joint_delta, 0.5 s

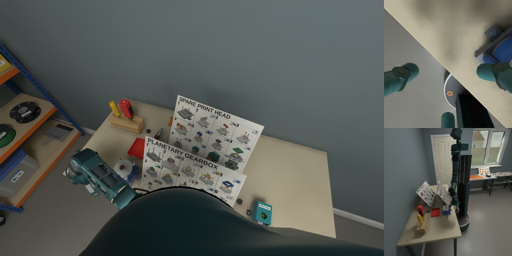R joints -40 24 77 24 -68 142, 430 347 96, 0 0 -100, -26 -97 0, 79, tips 0 -48 152, 41 24 152, -42 24 152. Torso joints 828. Base. Camera 99 -16 861, 55 -13 -82, -23 -97 0

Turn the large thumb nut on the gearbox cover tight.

R545461566520459469501t500501500i500500500m500500500 B500500500
